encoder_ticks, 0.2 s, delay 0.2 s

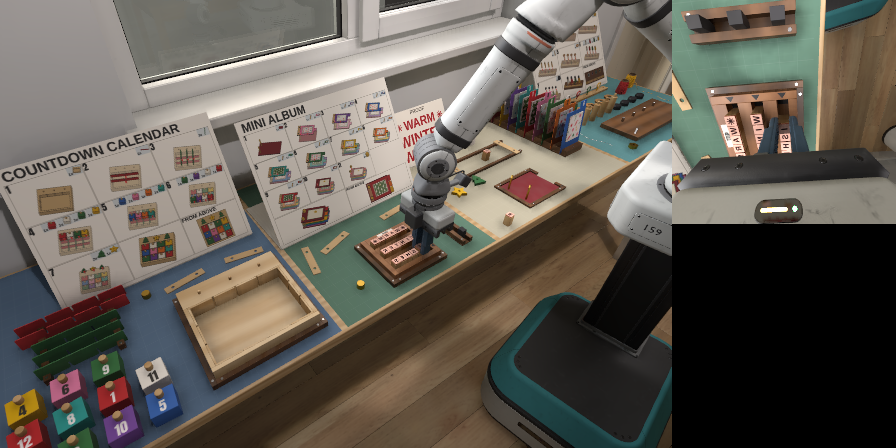R joints 45 48 103 0 29 -35, 440 -381 785, 0 0 -100, 17 99 0, 15. Torso joints 504. Base. Camera 1018 -24 1416, -51 -56 -65, -72 69 -3
2560,2596,3215,2047,2379,1650,15,504,0,0,2048

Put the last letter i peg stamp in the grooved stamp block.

2560,2605,3212,2046,2373,1656,7,504,0,0,2048
